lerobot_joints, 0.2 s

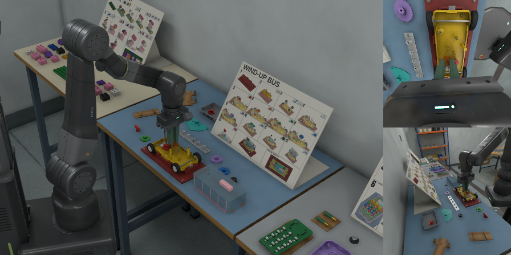R joints -34 22 101 0 57 -87, 417 167 874, 0 0 -100, -86 -51 0, 12. Torso joints 337. Base. Camera 130 -1336 1980, 19 80 -57, 97 -23 0
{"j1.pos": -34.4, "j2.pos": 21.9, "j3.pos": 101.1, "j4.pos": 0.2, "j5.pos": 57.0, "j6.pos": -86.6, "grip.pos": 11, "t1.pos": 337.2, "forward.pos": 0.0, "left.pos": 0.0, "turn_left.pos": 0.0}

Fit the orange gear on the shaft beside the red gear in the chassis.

{"j1.pos": -34.3, "j2.pos": 22.4, "j3.pos": 101.5, "j4.pos": 0.2, "j5.pos": 56.1, "j6.pos": -86.7, "grip.pos": 0, "t1.pos": 337.2, "forward.pos": 0.0, "left.pos": 0.0, "turn_left.pos": 0.0}
